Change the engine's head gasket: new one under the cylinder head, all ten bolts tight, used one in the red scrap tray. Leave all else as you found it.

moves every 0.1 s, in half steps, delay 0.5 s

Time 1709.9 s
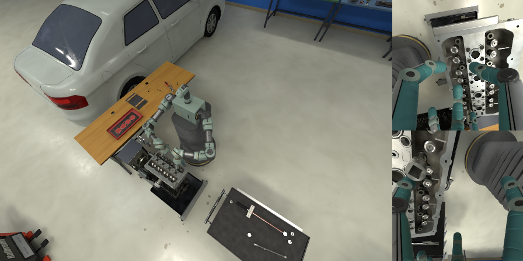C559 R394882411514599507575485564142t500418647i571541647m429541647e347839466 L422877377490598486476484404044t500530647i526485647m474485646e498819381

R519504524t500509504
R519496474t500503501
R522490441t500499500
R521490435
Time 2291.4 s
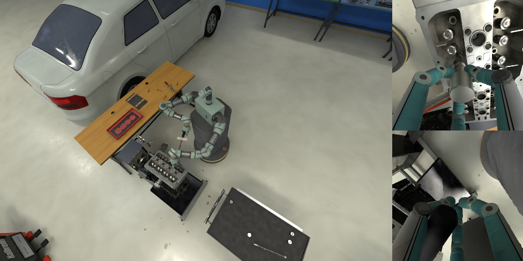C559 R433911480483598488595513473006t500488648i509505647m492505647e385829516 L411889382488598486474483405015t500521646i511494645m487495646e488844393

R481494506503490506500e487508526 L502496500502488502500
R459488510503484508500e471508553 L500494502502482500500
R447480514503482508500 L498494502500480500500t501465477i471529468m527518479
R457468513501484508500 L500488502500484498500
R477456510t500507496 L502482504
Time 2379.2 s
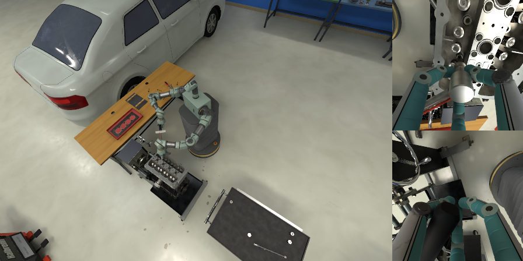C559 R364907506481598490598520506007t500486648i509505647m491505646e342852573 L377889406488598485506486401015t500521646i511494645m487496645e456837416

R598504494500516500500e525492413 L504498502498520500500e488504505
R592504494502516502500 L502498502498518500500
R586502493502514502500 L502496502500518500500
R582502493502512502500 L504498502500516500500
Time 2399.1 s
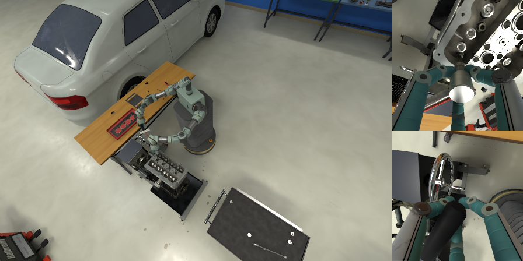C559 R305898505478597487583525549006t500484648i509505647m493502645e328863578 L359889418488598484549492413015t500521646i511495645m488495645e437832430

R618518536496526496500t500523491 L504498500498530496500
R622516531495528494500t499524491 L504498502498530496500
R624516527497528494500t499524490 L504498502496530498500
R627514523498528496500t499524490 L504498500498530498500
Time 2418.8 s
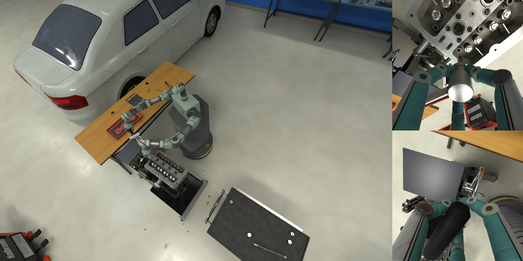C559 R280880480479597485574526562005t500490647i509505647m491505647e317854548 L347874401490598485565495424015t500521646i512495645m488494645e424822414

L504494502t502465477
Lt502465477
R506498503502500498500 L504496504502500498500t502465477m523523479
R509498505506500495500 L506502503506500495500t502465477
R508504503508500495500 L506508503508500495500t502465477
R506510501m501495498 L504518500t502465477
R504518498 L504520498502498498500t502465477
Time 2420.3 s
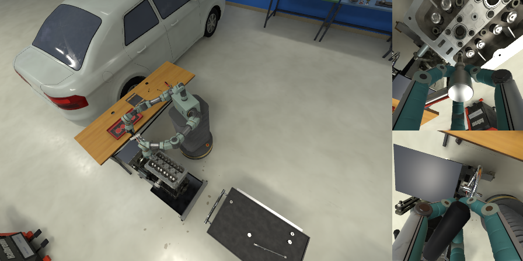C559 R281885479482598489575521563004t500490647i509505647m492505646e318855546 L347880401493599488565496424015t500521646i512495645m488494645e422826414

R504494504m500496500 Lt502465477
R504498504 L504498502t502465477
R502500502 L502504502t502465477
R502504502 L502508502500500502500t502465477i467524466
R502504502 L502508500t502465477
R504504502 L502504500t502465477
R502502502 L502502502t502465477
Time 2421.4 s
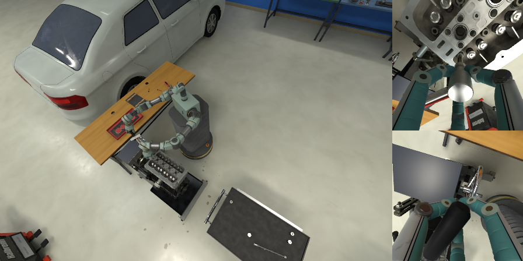C559 R281887479482598489575521563005t500490647i509505647m491505647e318857546 L347882400492599489565497424015t500521646i512495645m488494645e423827413

R504502502t499504498 Lt502465477
Rm501495499 Lt502465477
L504498502t502465477
Lt502465477
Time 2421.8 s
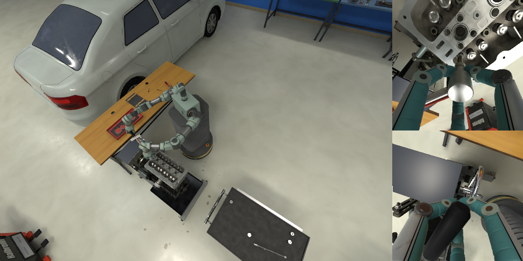C559 R280889479482598489575521563004t500490647i509505647m491505646e318858545 L347884400492599489564497424015t500521646i512495645m488494645e423828413

Lt502465477
R504496504 Lt502465477i466524466
R517504512498506500500 L504498504496504500500t502465477
R533514525496512500500 L507498505494512503500t502465477
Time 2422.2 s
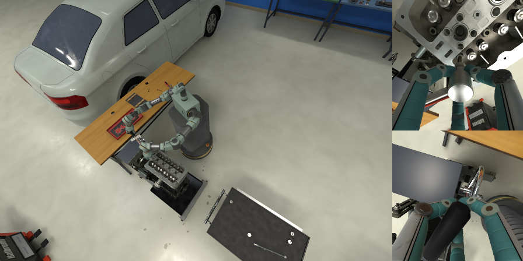C559 R280890479482598489575521563004t500490647i509505647m491505647e318859545 L347885400492599489564497424015t500521646i512495645m488494645e422829413

R552524539494520501500 L509498505492518503500t502465477
R565528545494522501500 L509498505492522503500t502465477m523523479
R575532548496526500500 L508498503492524501500t502465477
R584530550496528498500m500501500 L506498503494526501500t502465477
R596526550498530496500m500503500e493512553 L506498503496528498500t502465477m524523478
R602520550497530494500 L506498501496530496500t502465477i468524467
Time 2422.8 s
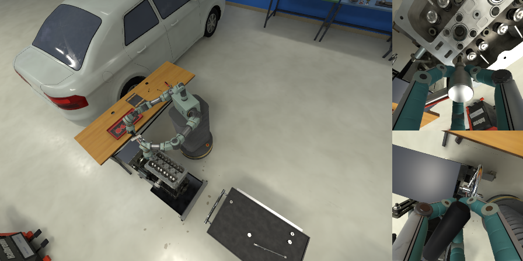C559 R282891480481597488576522561004t500490646i509505647m492505646e318860548 L347885400491599487563495422015t500521646i512495645m488494645e423829413

R609516547497530494500t499502499 L506498501496530496500t502465477
R611514543497530494500 L506496499496530496500t502465477
R614512536497532494500 L506496499498530496500t502465477
R616512532497532494500 L506496499497530494500t502465477
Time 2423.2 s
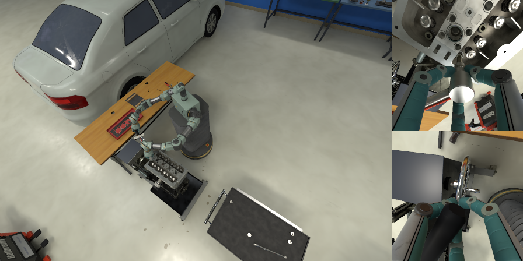C559 R294897488478597488584525548003t500491646i509505647m491502646e316864560 L347885401488598484551492414015t500521646i511495645m487495646e426830411

R619512526495532494500t499506498e499482486 L506496499497530494500t502465477
R623512521495532494500e499484474 L506496499496530496500t502465477i468525467m525522478
R626510515495532494500e503482453 L506496499496532496500t502465477
R628510511497532494500t499508497 L506496499496532496500t502465477
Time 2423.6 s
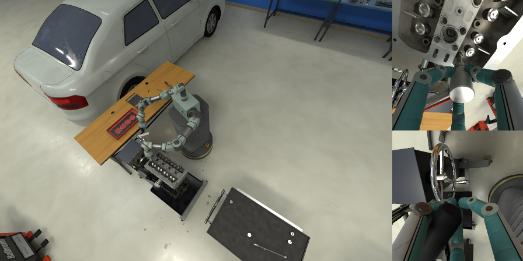C559 R311900496479597490592523532005t500489647i509505647m491505646e314863568 L348885401487598484534490407015t500521646i511494645m487495646e426831410

R629510505498530496500t499509497 L506496499496532496500t502465477
R631510498498530496500 L506496499498530496500t502465477
R632508492498530496500t499511496 L506496499498530496500t502465477
R630506488498530496500 L504496500498530496500t502465477i469525467
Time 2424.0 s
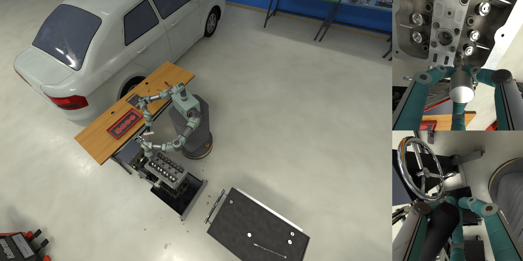C559 R329903500480598492597521513006t500487647i509505647m491505646e313859568 L348885401488598485516487402015t500521646i511494645m487495646e426832410

R617504486498528496500t499513495e533478394 L504496500496528496500t502465477
R601502483498524498500t499513495e536486404 L504496500498524498500t502465477i469526467m525521478
R579500486500518500500t499514495 L504496500498518498500t502465477
R563500489500512500500t499515494 L504496500498512500500t502465477
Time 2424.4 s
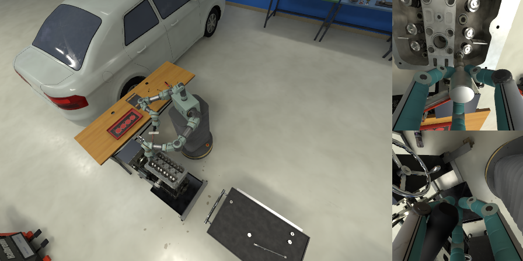C559 R351905501482598494598517492007t500486648i509505647m491505646e315852553 L348885401488598486495485401015t500521646i511494645m487495646e427834410

R545498491500508502500t499515494 Lt502465477
R532498495t499516494 L504496500500504500500t502466477m526521477
Rt499516494 Lt502466477
Rt499516494 Lt501465477
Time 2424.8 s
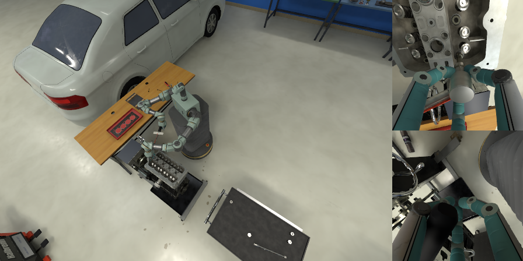C559 R366907500484599495596514478007t500486648i509505647m491505646e318850542 L348885400488598486480484403015t500521645i511494645m487495646e427835410

Rt499516493 Lt501465477
R516496498500500504500t499516493 L502496500500498502500t501466477m526520477
R496494502501494506500t499516493 L502496500500492502500t501466477
R473492509503486506500t499515494 L500496502500486502500t501466477i470527467
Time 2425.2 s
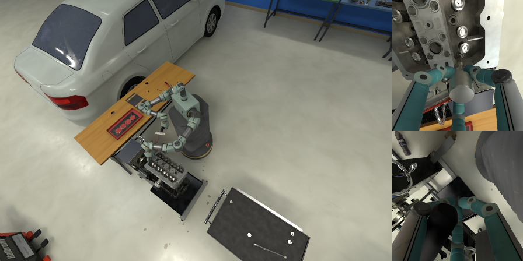C559 R372907498485599495595513472006t500487647i509505647m491505646e321849536 L349885400488598486475483405015t500521645i511494645m487495646e427835410

R453484511503482508500t499514494 L500494502500480500500t501466477
R447476514503482508500t499511495 L498492502500480500500t501465477
R463464510501488508500e487484533 L500486502500486498500t501465477
R483454508t499506496m500499500e492472517 L502480504t501465477
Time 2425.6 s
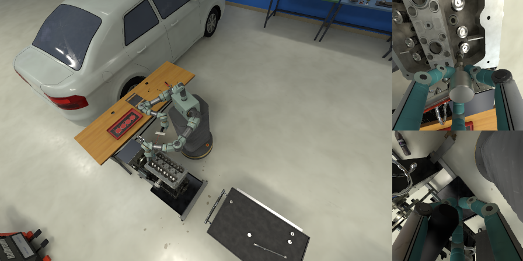C559 R371907499486599495596512473003t500491646i509505647m491505646e321849537 L348885400488598487475484404015t500521645i511494645m487495646e427835410

R498452504t499504497e496462502 L505472506t501465477
R500456504498498502500t499502497m500498500 L505468506500496502500t501465477
R488464505500494502500t499502498 L505472506500494502500t501465477
R468472505500490502500t499500499m500497500 L503478506500490502500t501465477
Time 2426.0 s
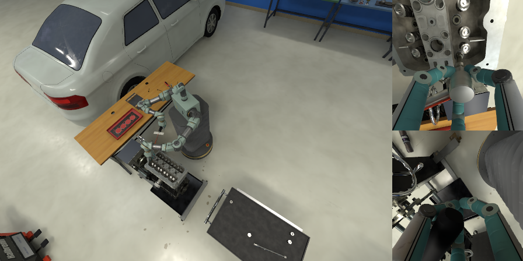C559 R363906501485599495597514482001t500497645i509507647m491507646e317849544 L348885400490598486485484402015t500521646i511495645m488494645e425834411

R447482508500486504500t499500500m500496500 L501486506500484502500t501465477
R435486509500482504500t499499500 L501492506500480502500t501465477
R422488506502480504500t499499500 L500494504500478504500t501465477
R414486503502476504500t499499500m501496499e487536568 L500494504500476504500t501465477
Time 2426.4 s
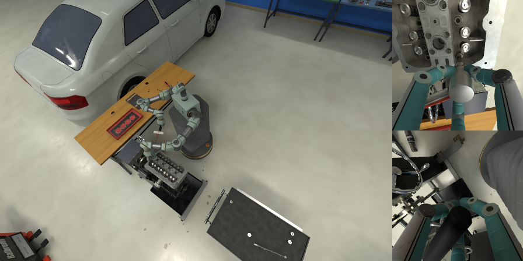C559 R362899502483598495597516484002t500496644i509507647m491508647e316844546 L348882401490599486487485402015t500521646i512495645m488494645e425832411

R405486500502474504500e492542561 L502494502503474506500t501465477
R397482495501470506500t499500500m501496499 L502494502503470506500t501465477
R386482490503468506500 L502496504503468506500t501465477
R378478483503466508500m500496499 L500494502502464504500t501465477
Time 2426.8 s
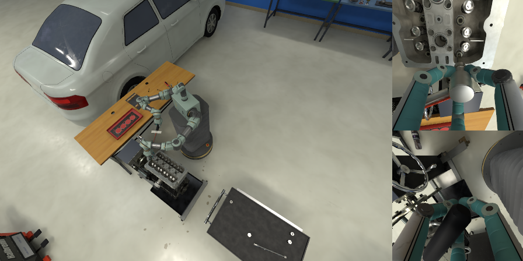C559 R353896503482598494598518493003t500493645i509506647m491507647e314843553 L348880401491599486496485401015t500521646i512495645m488494645e424830412

R375478475503466506500m500496499 L500492502503464506500t501465477i469525468
R376476469501464508500m500496498e507542493 L500494502503464506500t501465477m525521477
R379474460501464508500e509544475 L502494502503464506500t501465477
R385474454503464508500e511538455 L504494502503464506500t501465477
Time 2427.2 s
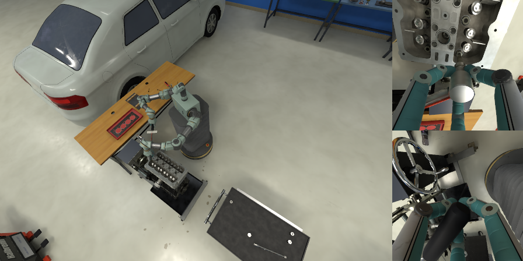C559 R336895502481598493598519510004t500490646i509505647m491506647e312849565 L348880401490598486512487402015t500521646i512495645m488494645e425830412

R394476451503468506500e512526442 L504494502503466506500t501465477
R411478453503470506500e510510443 L502494502502470504500t501465477
R434480463501478506500e509502451 L502494500502478504500t501465477
R455482473499484506500 L502494500502484502500t501465477
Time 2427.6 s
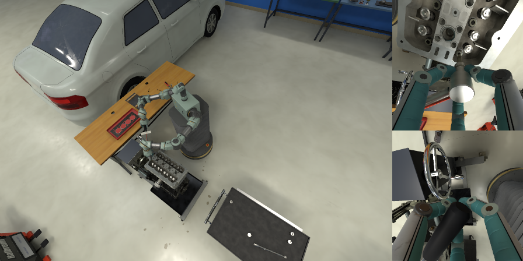C559 R314892498480598491593522530004t500490646i509505647m492505646e313855569 L347880401490598485533489406015t500521646i512495645m488494645e425828412

R470484479498490504500m500497500 L504494502500488502500t501465477m525522477
R480486484498492504500 L504494502500492500500t501465477
R489490489 L504494502500494500500t501465477
Rt499502500 Lt501465477
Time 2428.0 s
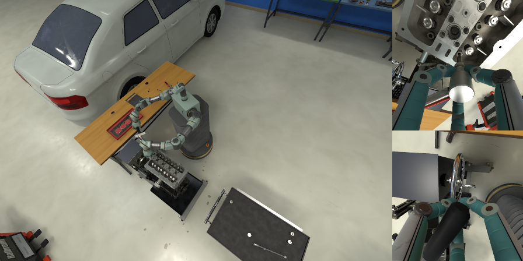C559 R294889489480597489584523550004t500490646i509505647m491505646e314859560 L347880401490598485552492415015t500521646i512495645m488494645e424827412

Lt501465477
Rt499503499 Lt501465477
Rt499503499 Lt501465477
Rm502496499 Lt501465477
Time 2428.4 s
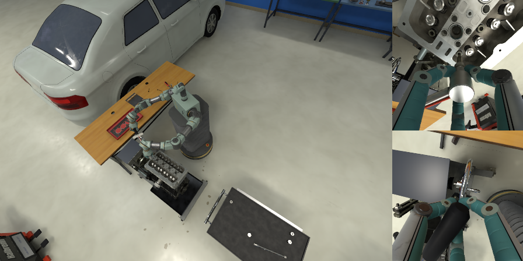C559 R289887486479597488581524554005t500490646i509505647m490505647e315859556 L347880401490598485556493418015t500521646i512495645m488494645e424826412

R502494504500500500500 L502498504500500502500t501465477
R502496504t499503498 L502502504t501465477
R502500502 L502506502t501465477
R502502502t499503498 L502506502t501465477
R502502500m502496498 L502504500t501465477
R502502500t499503499 L502504502t501465477
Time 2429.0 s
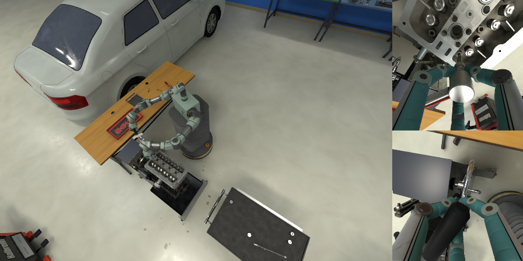C559 R289887485478597487580525554005t500489647i509505647m490505647e315859555 L347880401490598486557494418015t500521646i512495645m488494645e424826412

R504504500t499503499 L502504502t501465477i468524468
R502504502t499503499 L502506502t502465477
R502506502 L502506500t502465477
R502506502 L502506500t502465477
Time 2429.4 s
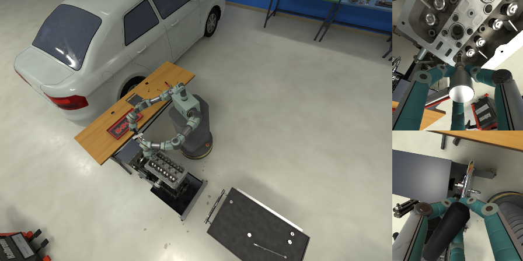C559 R288888485478597488580525555005t500490647i509505647m491505647e316860555 L347882401490598486557494418015t500521646i512495645m488494645e424827412

Lt502465477
Lt502465477
Rt499503498 L504496502t502465477
Rt499503498 Lt502465477
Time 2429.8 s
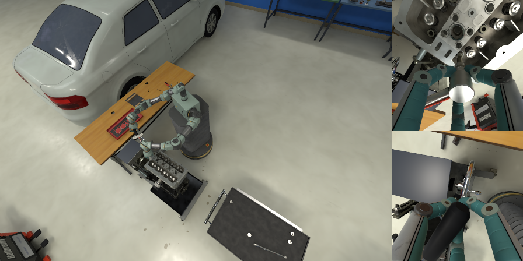C559 R288890485478597488580525555004t500490647i509505647m492505646e316861555 L347883401490598486557494418015t500521646i512495645m488494645e424829412

Lt502465477
R504496504t499503499 Lt502465477
R517504510500506500500t499503499 L504496504498504500500t502465477
R532512519498510498500t499503499m501497499 L506498503496510500500t502465477
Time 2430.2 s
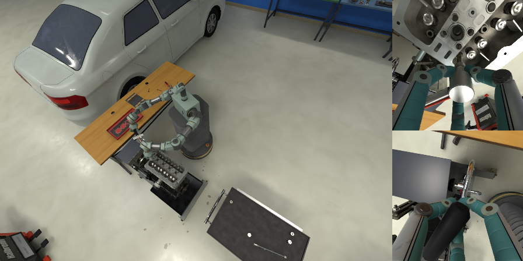C559 R288892485478597488580525555004t500490646i509505647m491505646e316862555 L347885400490598486557494418015t500521646i512495645m488494645e424829412

R549520527498516498500t499503499 L506498503494514503500t502465477
R560526532498518496500 L506498503494518501500t502465477
R572530537498520496500t499506498m500501501 L506498503496520498500t502465477
R584532537497522494500t499510496m499502501 L506498501496522496500t501465477
R595528540497524494500t499515495e498508534 L506496501498524496500t501465478i470526469e494506505
R601520540497524494500t499518493m499502500e497502528 L506496501496526498500t501465478
